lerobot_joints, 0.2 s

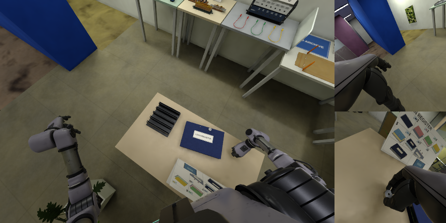R joints -29 44 65 84 -75 -149, 38 -524 826, 0 -1 -100, -36 93 -1, 18, tips 15 30 124, 22 64 125, 5 62 125, -11 40 60, -27 37 55. L joints 15 23 96 10 -68 27, 575 432 1112, 14 -6 -99, -92 -39 -11, 96, tips 15 12 123, 26 -105 124, 5 -106 125, -16 -106 122, -40 -102 103. Torso joints 679. Base. Camera 212 -21 1766, 34 -13 -93, -37 -93 0
{"right_j1.pos": -28.5, "right_j2.pos": 44.0, "right_j3.pos": 65.1, "right_j4.pos": 84.3, "right_j5.pos": -74.7, "right_j6.pos": -148.5, "right_grip.pos": 18, "right_thumb_x.pos": 14.8, "right_thumb_y.pos": 30.4, "right_thumb_z.pos": 124.2, "right_index_x.pos": 22.0, "right_index_y.pos": 63.9, "right_index_z.pos": 124.9, "right_middle_x.pos": 5.0, "right_middle_y.pos": 62.2, "right_middle_z.pos": 125.4, "right_ring_x.pos": -11.4, "right_ring_y.pos": 39.9, "right_ring_z.pos": 60.2, "right_little_x.pos": -27.1, "right_little_y.pos": 37.4, "right_little_z.pos": 54.9, "left_j1.pos": 14.5, "left_j2.pos": 22.7, "left_j3.pos": 95.5, "left_j4.pos": 10.2, "left_j5.pos": -68.1, "left_j6.pos": 27.3, "left_grip.pos": 100, "left_thumb_x.pos": 15.0, "left_thumb_y.pos": 12.0, "left_thumb_z.pos": 123.1, "left_index_x.pos": 25.9, "left_index_y.pos": -105.5, "left_index_z.pos": 124.4, "left_middle_x.pos": 5.0, "left_middle_y.pos": -106.2, "left_middle_z.pos": 125.3, "left_ring_x.pos": -16.1, "left_ring_y.pos": -106.3, "left_ring_z.pos": 121.7, "left_little_x.pos": -39.7, "left_little_y.pos": -102.0, "left_little_z.pos": 103.2, "t1.pos": 678.8, "forward.pos": 0.0, "left.pos": 0.0, "turn_left.pos": 0.0}

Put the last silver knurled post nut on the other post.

{"right_j1.pos": -34.4, "right_j2.pos": 48.8, "right_j3.pos": 78.1, "right_j4.pos": 86.7, "right_j5.pos": -74.2, "right_j6.pos": -141.4, "right_grip.pos": 3, "right_thumb_x.pos": 15.8, "right_thumb_y.pos": 43.4, "right_thumb_z.pos": 120.2, "right_index_x.pos": 21.5, "right_index_y.pos": 57.4, "right_index_z.pos": 122.9, "right_middle_x.pos": 5.0, "right_middle_y.pos": 54.2, "right_middle_z.pos": 122.4, "right_ring_x.pos": -11.4, "right_ring_y.pos": 40.9, "right_ring_z.pos": 57.3, "right_little_x.pos": -27.1, "right_little_y.pos": 37.9, "right_little_z.pos": 53.8, "left_j1.pos": 14.6, "left_j2.pos": 22.7, "left_j3.pos": 95.4, "left_j4.pos": 10.1, "left_j5.pos": -68.1, "left_j6.pos": 27.2, "left_grip.pos": 100, "left_thumb_x.pos": 15.0, "left_thumb_y.pos": 11.9, "left_thumb_z.pos": 123.1, "left_index_x.pos": 25.9, "left_index_y.pos": -105.4, "left_index_z.pos": 124.4, "left_middle_x.pos": 5.0, "left_middle_y.pos": -106.2, "left_middle_z.pos": 125.3, "left_ring_x.pos": -16.1, "left_ring_y.pos": -106.3, "left_ring_z.pos": 121.7, "left_little_x.pos": -39.7, "left_little_y.pos": -102.0, "left_little_z.pos": 103.2, "t1.pos": 678.8, "forward.pos": 0.2, "left.pos": 0.1, "turn_left.pos": 0.0}
